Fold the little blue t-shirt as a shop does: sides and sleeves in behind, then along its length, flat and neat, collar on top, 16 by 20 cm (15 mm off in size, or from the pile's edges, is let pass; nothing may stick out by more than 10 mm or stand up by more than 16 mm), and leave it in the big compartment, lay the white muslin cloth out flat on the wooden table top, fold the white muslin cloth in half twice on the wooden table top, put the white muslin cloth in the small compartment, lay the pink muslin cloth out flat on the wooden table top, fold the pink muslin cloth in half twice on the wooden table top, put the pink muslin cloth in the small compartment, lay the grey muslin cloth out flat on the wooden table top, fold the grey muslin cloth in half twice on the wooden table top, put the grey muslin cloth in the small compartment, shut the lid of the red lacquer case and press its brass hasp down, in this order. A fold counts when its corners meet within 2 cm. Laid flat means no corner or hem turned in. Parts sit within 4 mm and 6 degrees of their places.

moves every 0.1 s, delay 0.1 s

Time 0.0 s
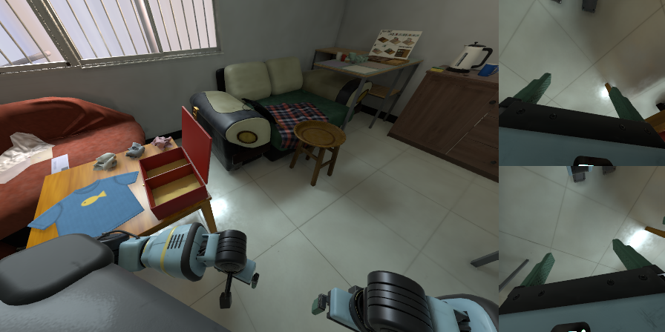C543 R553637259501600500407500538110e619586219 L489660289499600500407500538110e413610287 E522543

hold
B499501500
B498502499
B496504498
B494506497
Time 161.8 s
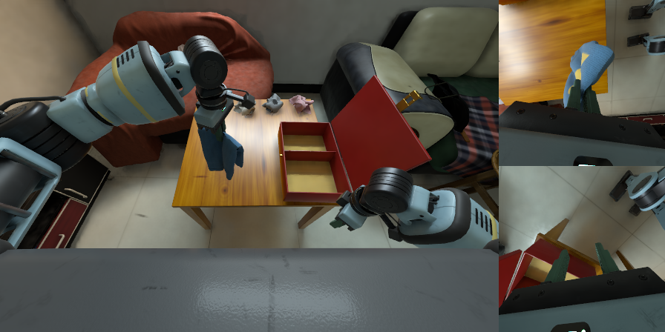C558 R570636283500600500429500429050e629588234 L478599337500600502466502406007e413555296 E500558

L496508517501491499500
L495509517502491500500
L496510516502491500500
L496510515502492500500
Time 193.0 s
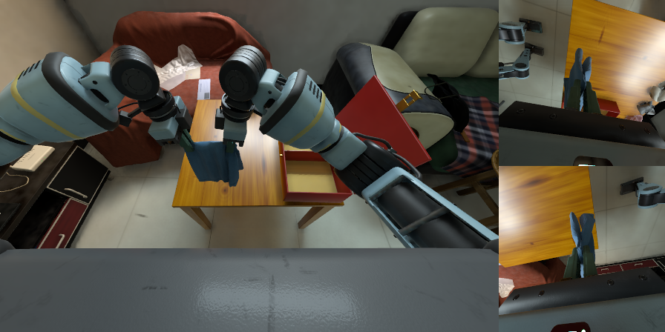C558 R486597323477597500500500400007e563575293 L458596324514599500500500600007e387552283 E500558

R499497500500500504500e509497501 L500494500499500504500
L500497500
hold
hold
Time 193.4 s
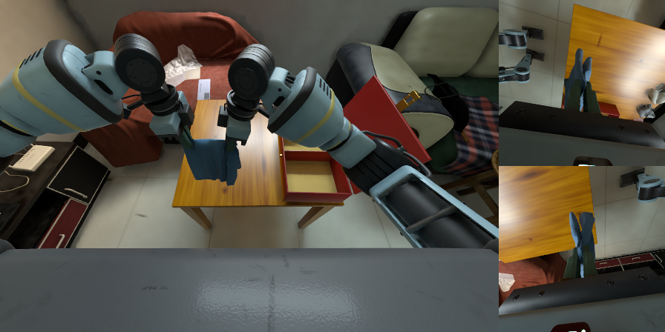C558 R486596323473596500500500400007e565574293 L458593324509600500500500600007e388551284 E500558

hold
B500500498
B501502493
B503505484
B504508475
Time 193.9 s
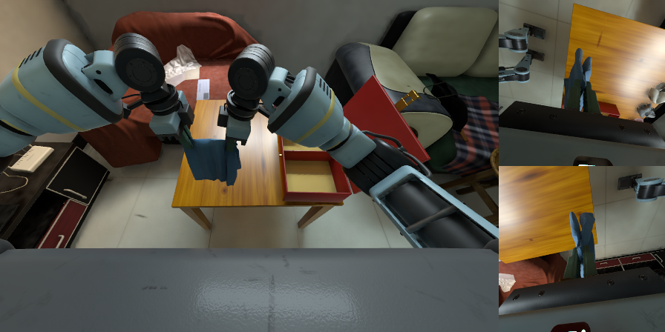C558 R486596323473596500500500400007e565574293 L458593324509600500500500600007e389551286 E500558

R500500501 B505510466
B506513457
B507515449
B508517442
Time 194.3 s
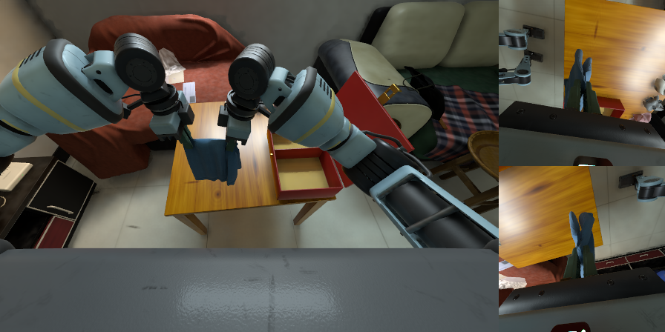C558 R486596323473596500500500400007e566574292 L458593324509600500500500600007e389551287 E500558

B510519436
B511521430
B511522426
B512523423
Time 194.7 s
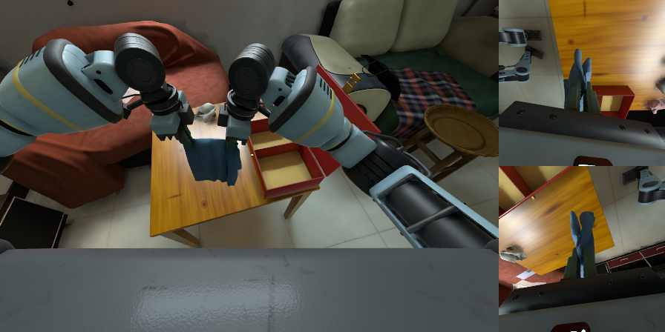C558 R486596323473596500500500400007e566574292 L458593324509600500500500600007e390551288 E500558

B512523421
B512523420
B512523421
B512523421
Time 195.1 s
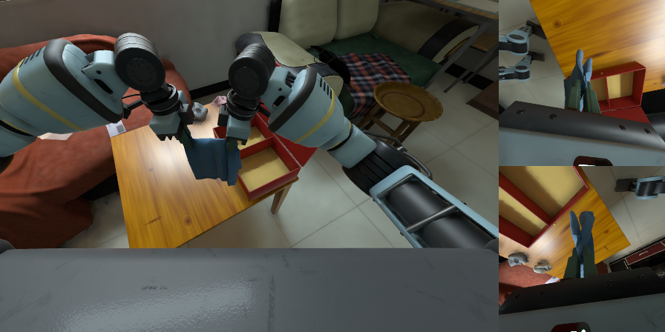C558 R486596323473596500500500400007e566574292 L458593324509600500500500600007e390551288 E500558

B512522423
B511521427
B510520432
B509519438
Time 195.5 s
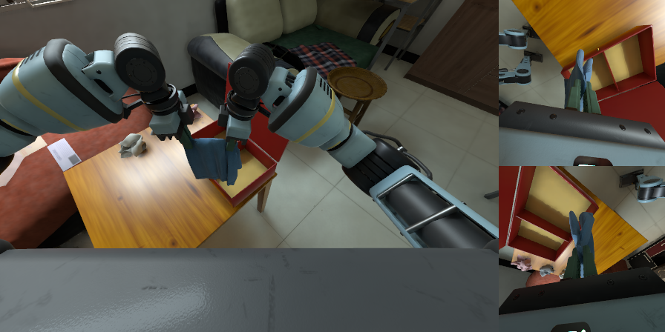C558 R486596323473596500500500400007e566574292 L458593324509600500500501600007e390551287 E500558

L500500500501500500500 B509517443
L500500500 B508515450
B506513458
B504510467
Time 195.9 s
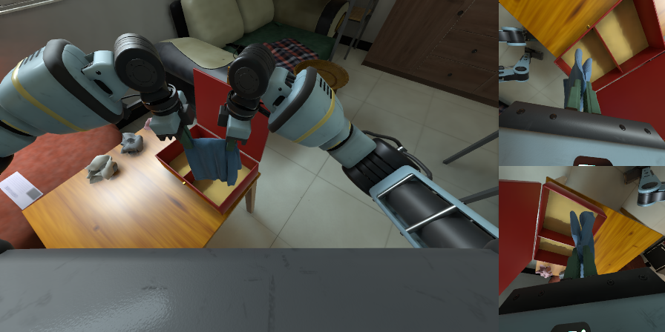C558 R486596323473596500500500400007e565574292 L458593324509600500500500600007e389551286 E500558

B503507476
B502504485
B501502494
hold
